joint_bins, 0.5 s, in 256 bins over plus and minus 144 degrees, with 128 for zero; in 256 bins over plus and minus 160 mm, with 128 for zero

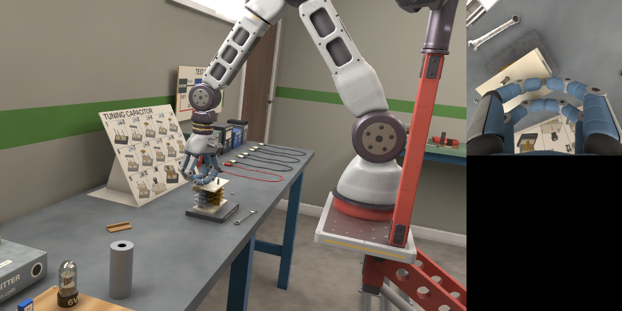R joints -3 29 121 0 30 -56, 708 26 94, 0 0 -100, 51 86 0, 5, tips 18 -10 130, 18 10 130, -18 5 130, -18 -6 130. Torso joints 482. Base. Camera 281 1070 442, 29 -93 -22, -94 -32 9

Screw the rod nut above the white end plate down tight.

129 127 130 128 127 160 0 128 130 127 128 126 126 128 126 126 128 131 126 128 128 128 128
